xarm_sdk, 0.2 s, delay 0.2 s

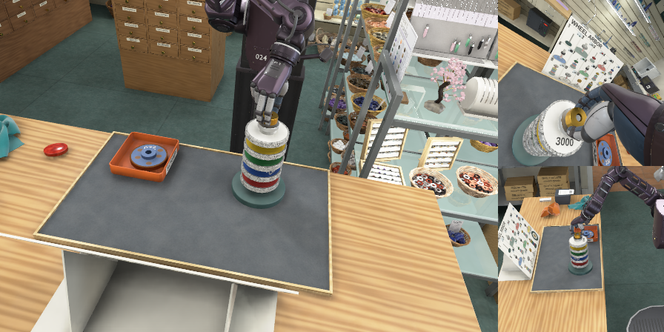R 533 30 237, 0 0 -100, 92 -40 0, 29, tips 13 18 105, 20 60 105, 6 60 105, -8 35 47, -18 35 43. Base. Camera 1192 36 661, -75 -4 -66, -14 99 10
arm.set_servo_cartesian([533.2, 30.1, 237.1, 179.9, -0.1, 66.3])
arm.set_gripper_position(311)
arm.move_thumb(13.1, 17.6, 104.7)
arm.move_index(20.1, 59.5, 105.5)
arm.move_middle(5.8, 59.9, 105.4)
arm.move_ring(-8.2, 35.2, 47.4)
arm.move_little(-17.9, 34.9, 43.1)
base.move(0.0, 0.0, 0.0)

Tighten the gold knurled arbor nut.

arm.set_servo_cartesian([532.6, 29.8, 237.6, 180.3, -0.3, 96.3])
arm.set_gripper_position(443)
arm.move_thumb(13.1, 10.3, 104.8)
arm.move_index(20.2, 66.8, 105.5)
arm.move_middle(5.2, 67.9, 105.6)
arm.move_ring(-8.1, 34.4, 49.6)
arm.move_little(-18.1, 34.2, 44.1)
base.move(-0.1, 0.1, 0.0)
